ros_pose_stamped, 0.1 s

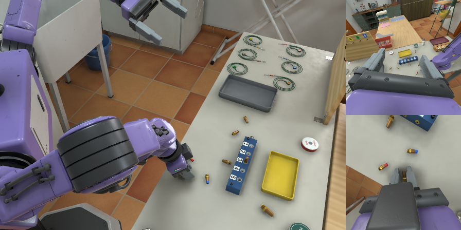R 491 -135 19, 42 -2 -91, -5 -100 0, 20. L 494 61 392, 61 -72 -32, -79 -52 -32, 94. Camera 291 -603 786, 21 66 -72, 96 -29 1
right_pose: {position: {x: 0.4908, y: -0.1354, z: 0.0193}, orientation: {x: 0.976, y: -0.023, z: 0.217, w: 0.004}}
right_gripper: {position: 0.0203}
left_pose: {position: {x: 0.4935, y: 0.0606, z: 0.3923}, orientation: {x: 0.667, y: -0.463, z: 0.563, w: 0.152}}
left_gripper: {position: 0.0940}

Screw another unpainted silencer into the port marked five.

right_pose: {position: {x: 0.4911, y: -0.1355, z: 0.0150}, orientation: {x: 0.976, y: -0.021, z: 0.218, w: 0.003}}
left_pose: {position: {x: 0.4931, y: 0.0609, z: 0.3926}, orientation: {x: 0.668, y: -0.463, z: 0.563, w: 0.152}}
